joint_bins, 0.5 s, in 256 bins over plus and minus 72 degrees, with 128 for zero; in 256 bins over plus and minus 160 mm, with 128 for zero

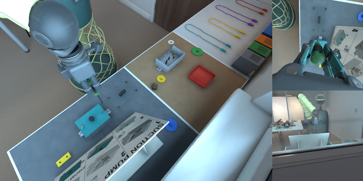R joints 155 28 7 107 -35 -54 -53, 693 -360 238, 1 0 -100, 94 -34 1, 31. Torso joints 531. Camera 960 -455 645, -28 37 -89, 80 60 -1

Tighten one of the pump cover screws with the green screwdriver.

127 128 125 122 131 126 133 61 128
